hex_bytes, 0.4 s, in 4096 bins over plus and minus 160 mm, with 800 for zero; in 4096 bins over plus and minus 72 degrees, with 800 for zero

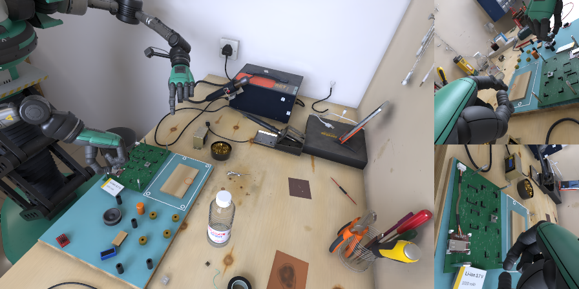R -223 483 449, 23 92 -31, 79 1 62, 0, tips 18 34 107, 19 52 108, 6 44 74, -10 40 66, -21 39 60. L -96 445 706, 5 93 -35, -12 35 93, 0, tips 32 -78 95, 29 -110 121, 6 -41 64, -10 -37 59, -22 -37 54. Base. Camera 558, 5 64 77, 100 -7 0

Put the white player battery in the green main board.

8267D482F775822775C687F573580F7E0923800800800800800800800800800800800800800800800800FFF800800800800800800800800800800800800800800800800800800
